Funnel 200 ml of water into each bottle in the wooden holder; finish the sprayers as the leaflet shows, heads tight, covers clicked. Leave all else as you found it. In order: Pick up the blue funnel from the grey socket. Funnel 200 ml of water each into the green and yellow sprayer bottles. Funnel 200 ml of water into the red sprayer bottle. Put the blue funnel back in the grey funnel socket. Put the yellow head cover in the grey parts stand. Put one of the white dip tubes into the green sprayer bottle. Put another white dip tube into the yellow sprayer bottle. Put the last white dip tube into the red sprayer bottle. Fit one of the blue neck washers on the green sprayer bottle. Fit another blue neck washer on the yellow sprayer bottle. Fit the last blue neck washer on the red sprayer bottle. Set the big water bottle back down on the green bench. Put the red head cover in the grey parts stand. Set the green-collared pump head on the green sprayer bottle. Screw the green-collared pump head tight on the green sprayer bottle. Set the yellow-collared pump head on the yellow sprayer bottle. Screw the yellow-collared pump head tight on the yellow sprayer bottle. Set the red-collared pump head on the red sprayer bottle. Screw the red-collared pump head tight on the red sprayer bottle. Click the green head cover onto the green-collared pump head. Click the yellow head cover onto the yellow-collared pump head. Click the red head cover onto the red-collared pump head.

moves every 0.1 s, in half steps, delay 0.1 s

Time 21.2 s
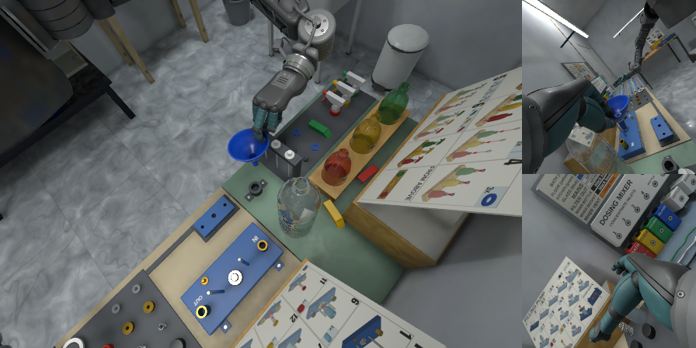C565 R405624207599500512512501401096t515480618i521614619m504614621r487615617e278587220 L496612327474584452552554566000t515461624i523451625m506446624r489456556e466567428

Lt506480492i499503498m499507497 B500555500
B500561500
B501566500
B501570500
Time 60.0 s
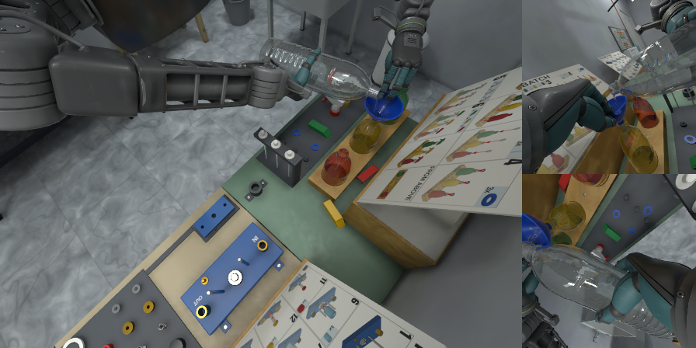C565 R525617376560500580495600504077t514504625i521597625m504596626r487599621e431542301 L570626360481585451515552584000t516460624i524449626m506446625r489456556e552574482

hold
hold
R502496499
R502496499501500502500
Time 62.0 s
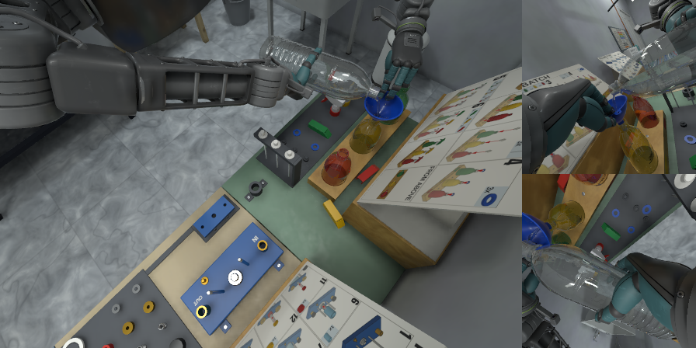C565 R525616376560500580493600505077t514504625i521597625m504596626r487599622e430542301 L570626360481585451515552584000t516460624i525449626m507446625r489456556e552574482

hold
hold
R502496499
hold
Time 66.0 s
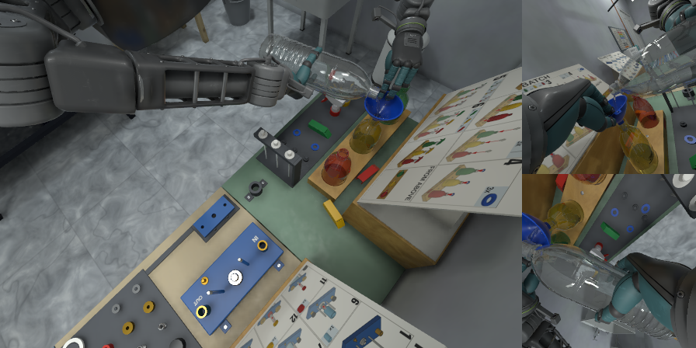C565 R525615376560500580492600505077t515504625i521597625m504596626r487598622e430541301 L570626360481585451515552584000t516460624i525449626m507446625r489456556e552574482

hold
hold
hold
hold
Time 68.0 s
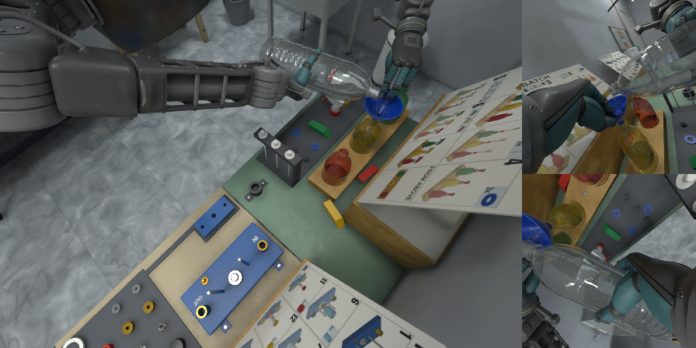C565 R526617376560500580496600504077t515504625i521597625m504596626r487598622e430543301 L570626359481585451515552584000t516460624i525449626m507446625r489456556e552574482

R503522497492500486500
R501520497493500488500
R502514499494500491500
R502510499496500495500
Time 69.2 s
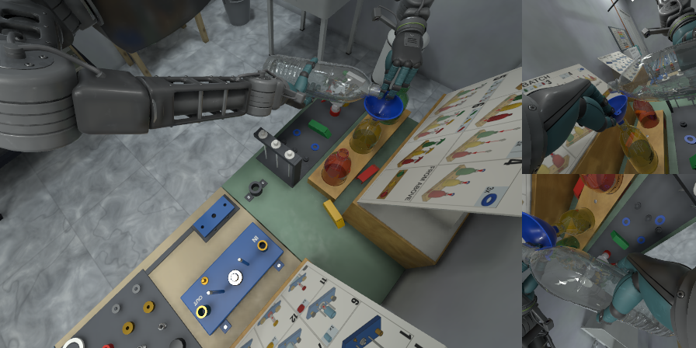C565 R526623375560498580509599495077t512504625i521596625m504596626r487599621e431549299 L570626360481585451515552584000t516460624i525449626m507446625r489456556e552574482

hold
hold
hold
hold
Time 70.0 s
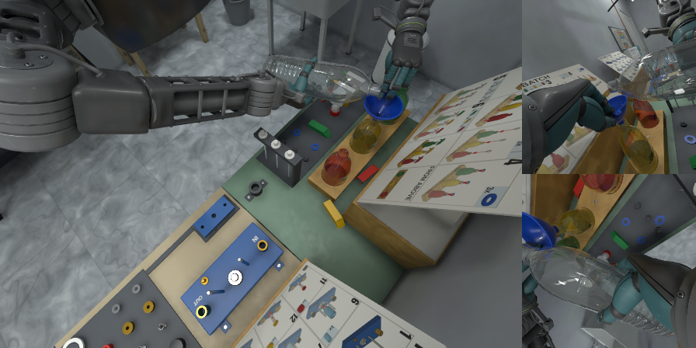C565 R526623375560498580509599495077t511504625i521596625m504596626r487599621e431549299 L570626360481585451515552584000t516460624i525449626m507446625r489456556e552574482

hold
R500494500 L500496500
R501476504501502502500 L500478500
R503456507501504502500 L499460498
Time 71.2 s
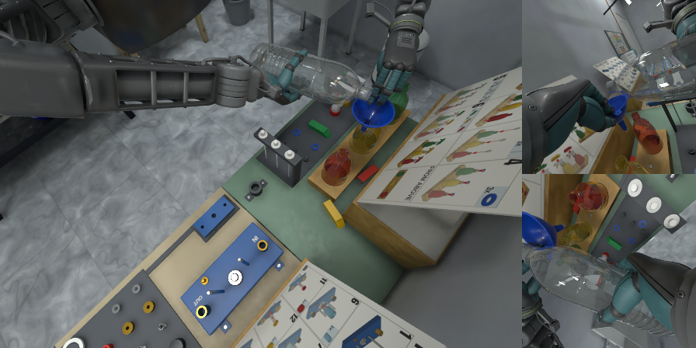C565 R516611366569499572505600496077t512504625i521596625m504596626r487599621e416536297 L558615346479586453519551584000t516460624i525449626m507446625r489456556e554568473

R460496460503508503500 L451502447500504500500
R471496471501506504500 L465502460
R485496484 L483500479500502500500
R496498495
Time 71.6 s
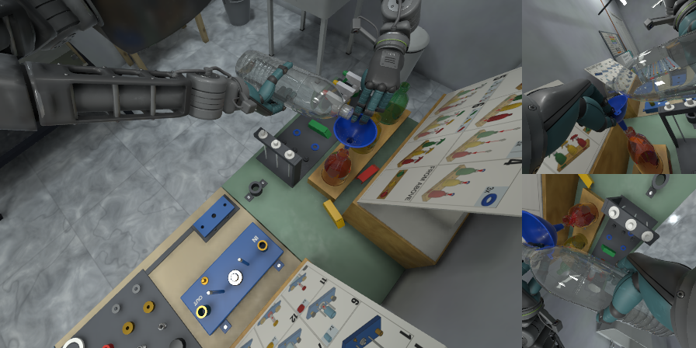C565 R508610358574500567503600497077t512504625i521596625m504596626r487599621e404534294 L547616334478586454521551584000t516460624i525449626m507446625r489456556e556567462

hold
L500498500
R500500500 L500502500
R502512499 L502512499
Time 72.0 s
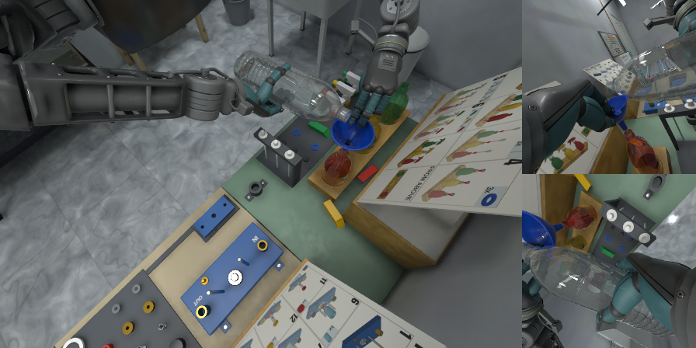C565 R507610357574500567503600497077t512504625i521596625m504596626r487599621e404534294 L547616334478586454522551583000t516460624i525449626m507446625r489456556e556567462

R503526501 L503526501498502501500
R503534501 L503534501
R503534501 L502534499
R502532499500502500500t502519500i499485501m500491500 L499532498
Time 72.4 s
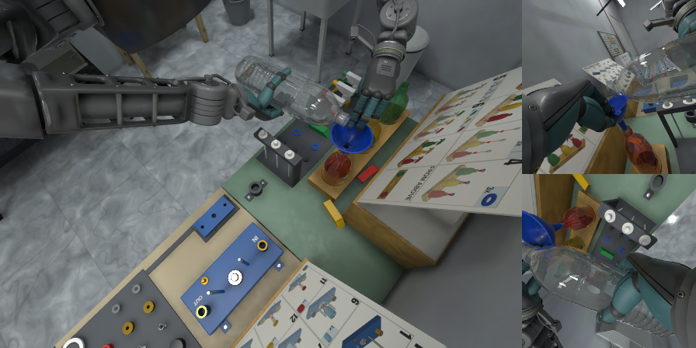C565 R508616358574500567503600497077t512504625i521596625m504596626r487599621e406539292 L547621334477585453522551583000t516460624i525449626m507446625r489456556e555572461

R500528500 L500528500
R500518500 L501520502
hold
hold
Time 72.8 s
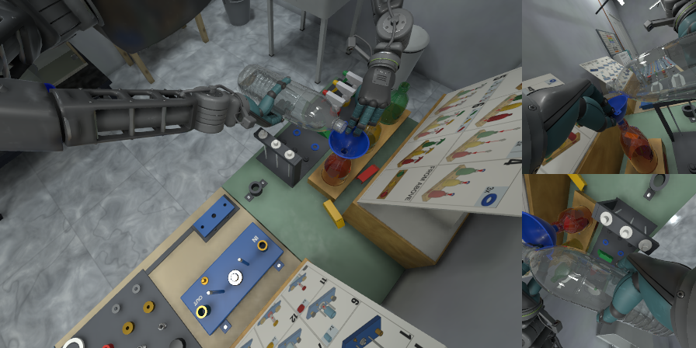C565 R508621358575499567504600497077t511504625i521595625m504596626r487599621e408543291 L547626334477585453523551583000t516460624i525449626m507446625r489456556e555574461

hold
hold
hold
R498496501
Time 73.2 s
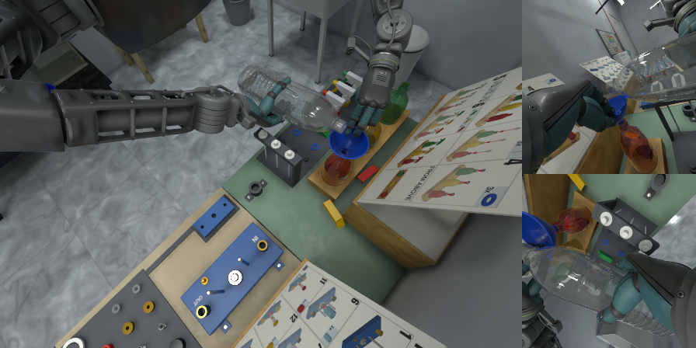C565 R508621358575499567504600497077t511504625i521595625m504596626r487599621e408543292 L547626334477585453523551583000t516460624i525449626m507446625r489456556e555574461

R498494501503500503500
R499494503
R501492502503500503500
R499490503504500505500
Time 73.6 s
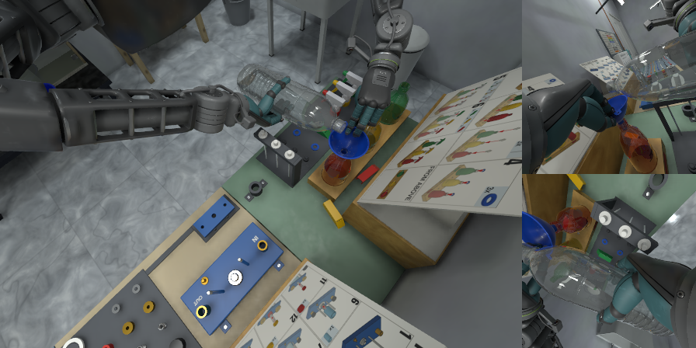C565 R508620358575499567503600498077t511504625i521595625m504596626r487599621e407542292 L547626334477585453523551583000t516460624i525449626m507446625r489456556e555574461

R498488501505500507500
R498488501505500507500
R501488502504500505500
R501490502504500505500
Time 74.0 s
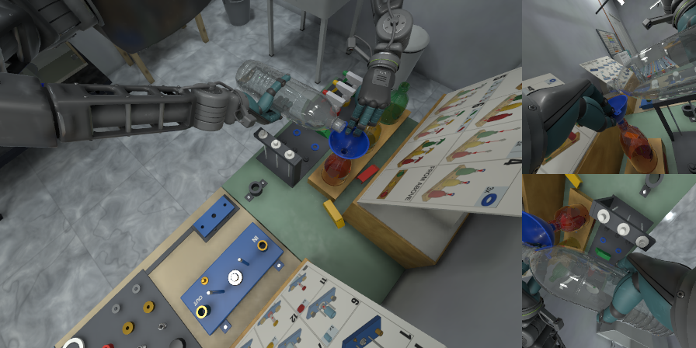C565 R507618358575500567500600500077t511504625i521595625m504596626r487599621e407540292 L547626334477585453523551583000t516460624i525449626m507446625r489456556e555574461

R500488500505498507500 Lt505480492i497506498
R500488500507500506500
R502488499506500504500t504519500e501490504
R500492500504500505500
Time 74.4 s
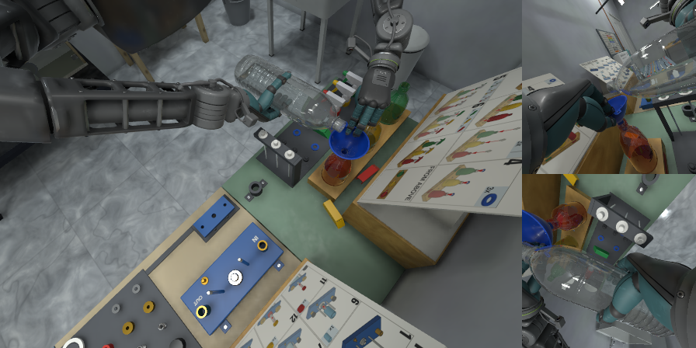C565 R507616358574500567496600504077t512504625i521596625m504596626r487599621e407539293 L547626334477585453523551583000t516459624i524448626m507446625r489456556e555574461

R502492499
R501494497501500504500
hold
R500496500503500501500
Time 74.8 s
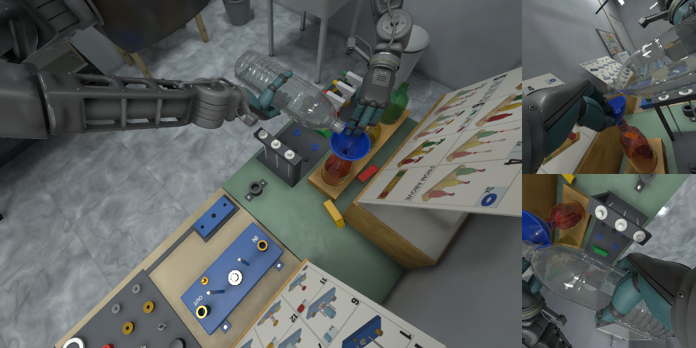C565 R507615358574501567494600506077t514504625i521596625m504596626r487598622e407537293 L547626334477585453522551583000t516459624i524448626m507446625r489456556e555574461

R500494500503500501500
hold
R502494499501500502500
R502496499
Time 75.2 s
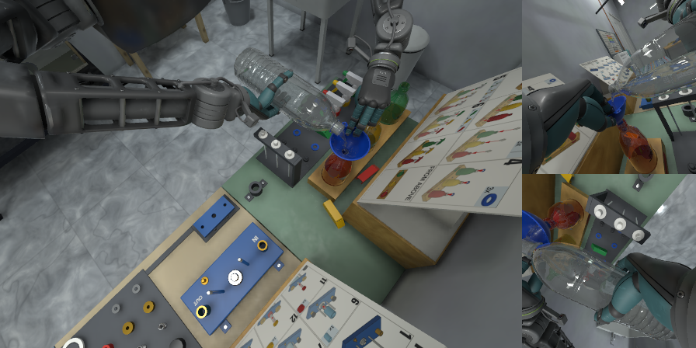C565 R507615358574500567493600507077t516504625i521596625m504596626r487598622e407536293 L547626334477585453523551583000t516459624i524448626m507446625r489456556e555574461

R502496499501500502500
hold
R500498500
hold
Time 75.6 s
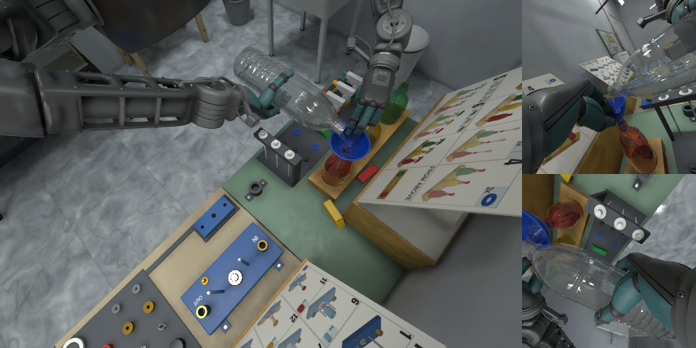C565 R507614358574501567492599508077t516504625i521596625m504596626r487598622e407536294 L547626334477585453523551583000t516459624i524448626m507446625r489456556e555574461

hold
hold
R500496500
hold
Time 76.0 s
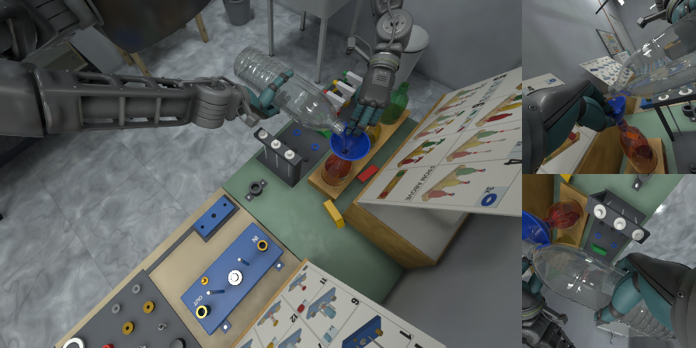C565 R507614358574501567492599508077t516504625i521596625m504596626r487598622e407536294 L547626334477585453523551583000t516459624i524448626m507446625r489456556e555574461

hold
R502498499501500502500
hold
Lt503481492i498508497m499506497
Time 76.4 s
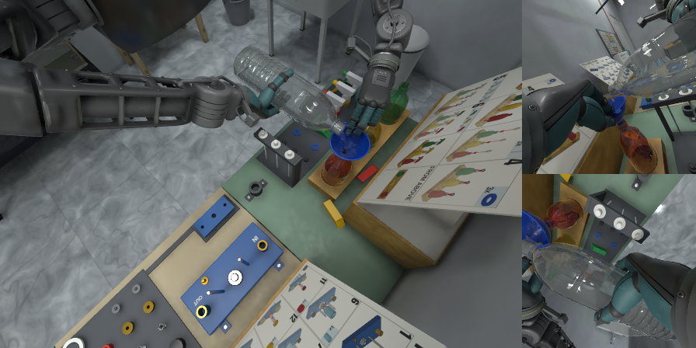C565 R507614358574501567492599508077t516504625i521596625m504595626r487598622e407536294 L547626334477585453523551583000t516459624i524448626m507446625r489456556e555574461

R500498500
hold
hold
hold
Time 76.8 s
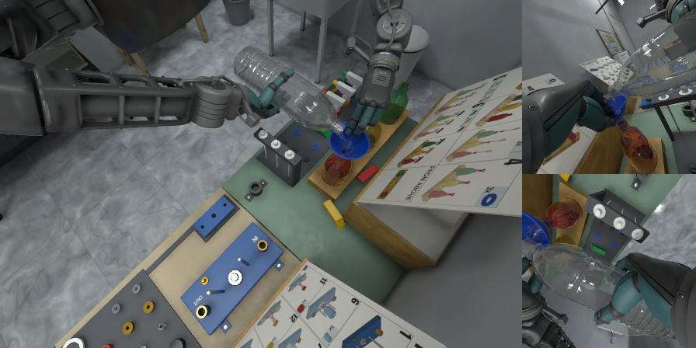C565 R507614358574501567491599508077t516504625i521596625m504595626r487598622e407536294 L547626334477585453523551583000t516459624i524449626m507446625r489456556e555574461

hold
hold
hold
hold
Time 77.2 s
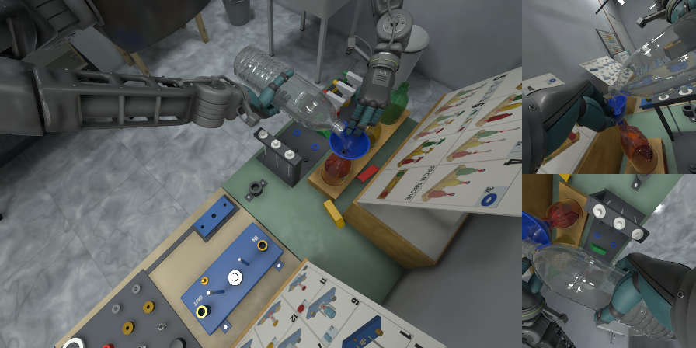C565 R507614358574501567491599508077t516504625i521596625m504595626r487598622e407535294 L547626334477585453523551583000t516459624i524449626m506446625r489456556e555574461

R500496500
hold
hold
hold
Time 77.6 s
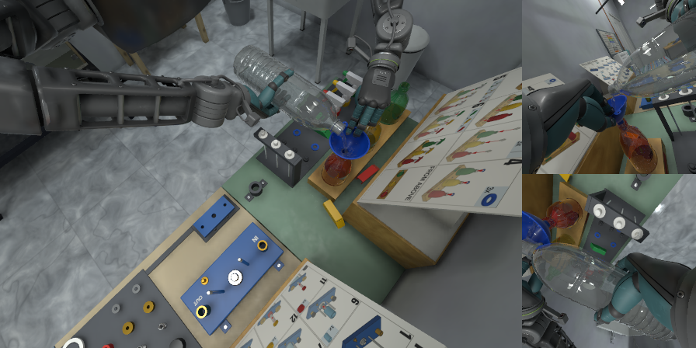C565 R507614358574501567491599508077t516504625i521596625m504595626r487598622e407535294 L547626334477585453523551583000t516459624i524449626m506446625r489456556e555574461

hold
hold
hold
R502498499501500502500
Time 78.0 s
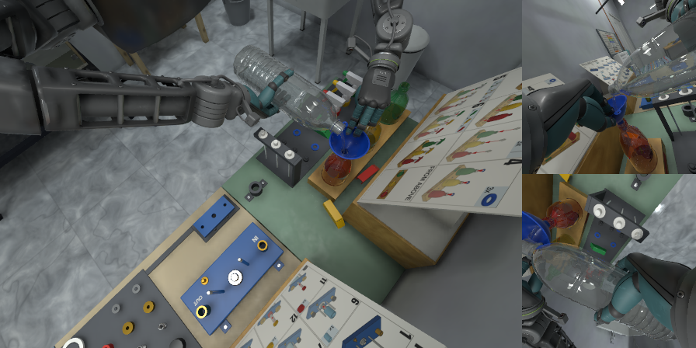C565 R507614358574501567491599508077t516504625i521596625m504595626r487598622e407535294 L547626334477585453523551583000t516459624i524449626m507446625r489456556e555574461

hold
hold
hold
hold
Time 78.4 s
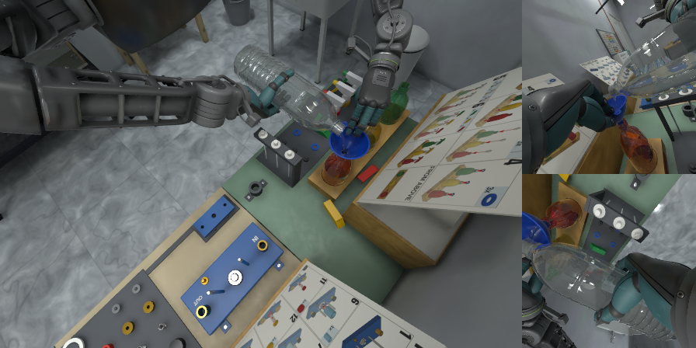C565 R507614358574501567490599509077t516504625i521596625m504595626r487598622e407535294 L547626334477585453523551583000t516459624i524449626m507446625r489456556e555574461

hold
hold
hold
hold
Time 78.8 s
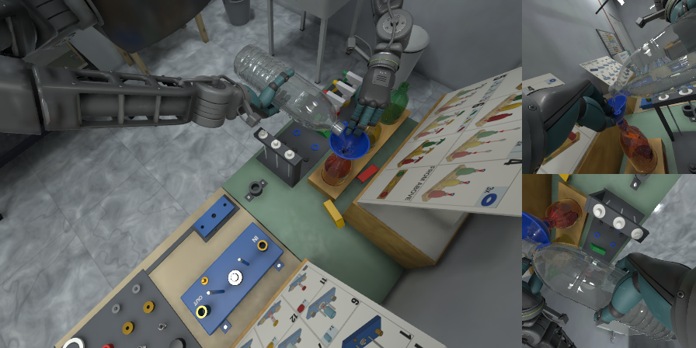C565 R507614358574501567490599509077t516504625i521596625m504595626r487597622e407535294 L547626334477585453523551583000t516459624i524449626m507446625r489456556e555574461

hold
hold
hold
hold
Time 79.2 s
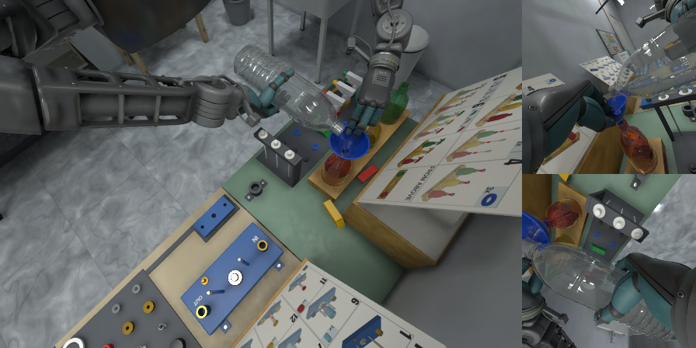C565 R507614358574501567490599509077t516504625i521596625m504595626r487597622e407535294 L547626334477585453523551583000t516459624i524449626m507446625r489456556e555574461

hold
hold
hold
hold
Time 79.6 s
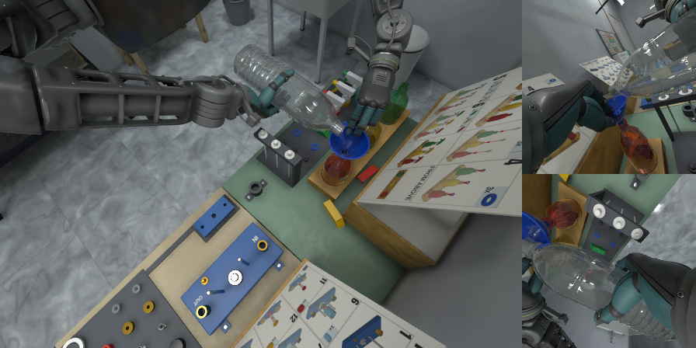C565 R507614358574501567490599509077t516504625i521596625m504595626r487597622e407535294 L547626334477585453523551583000t516459624i524449626m507446625r489456556e555574461

hold
hold
hold
hold
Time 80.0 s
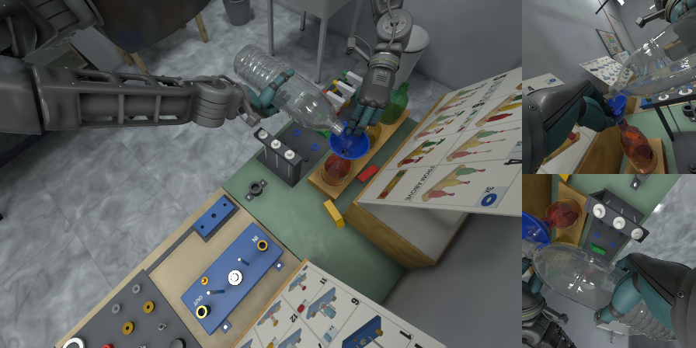C565 R507614358574501567490599509077t516504625i521596625m504595626r487597622e407535294 L547626334477585453523551583000t516459624i524449626m507446625r489456556e555574461

hold
hold
hold
hold
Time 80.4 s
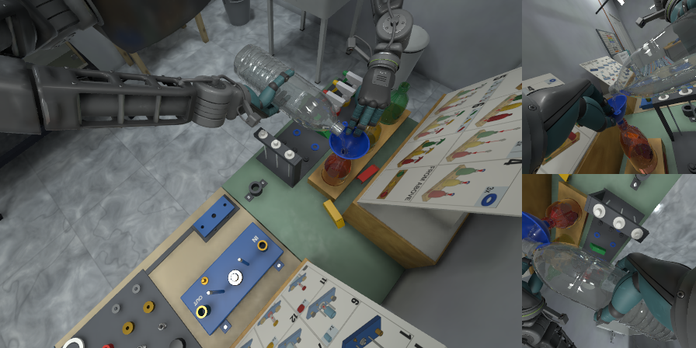C565 R507614358574501567490599509077t516504625i521596625m504595626r487597622e407535294 L547626334477585453523551583000t516459624i524449626m507446625r489456556e555574461

hold
hold
hold
hold
